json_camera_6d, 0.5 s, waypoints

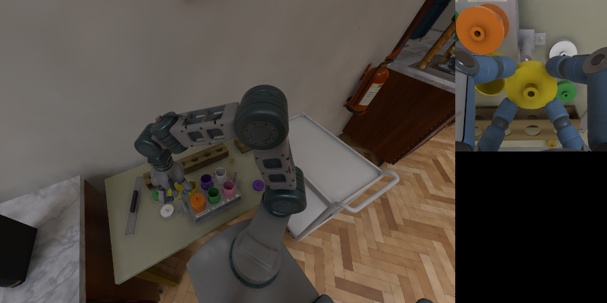R -196 144 653, -1 66 75, -96 -22 18, 50, tips 0 -34 157, 34 0 157, 0 35 158, -35 0 157. Base. Camera 751, 0 -65 -76
{"arm": {"position": [-0.196, 0.144, 0.653], "rotation": [-0.285, 0.721, -0.631, -0.958, -0.220, 0.182], "gripper": 0.050, "thumb": [0.000, -0.034, 0.157], "index": [0.034, 0.000, 0.157], "middle": [0.000, 0.035, 0.158], "ring": [-0.035, 0.000, 0.157]}, "base": [0.000, 0.000, 0.000]}

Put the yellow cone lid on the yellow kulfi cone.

{"arm": {"position": [-0.154, 0.107, 0.690], "rotation": [-0.286, 0.725, -0.627, -0.958, -0.216, 0.188], "gripper": 0.035, "thumb": [0.000, -0.027, 0.155], "index": [0.022, 0.000, 0.153], "middle": [0.000, 0.021, 0.153], "ring": [-0.023, 0.000, 0.153]}, "base": [0.000, 0.000, 0.000]}
